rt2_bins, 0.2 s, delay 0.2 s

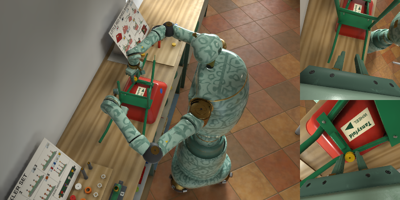R 523 -55 953, 0 0 -100, 35 94 0, 33. L 474 297 1085, 0 -42 -91, -100 0 0, 30. Base. Camera 63 1087 2391, 18 -57 -80, -95 -30 0

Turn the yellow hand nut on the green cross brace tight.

0 127 129 128 128 128 131 255 128 128 128 128 128 128 184 128 128 128
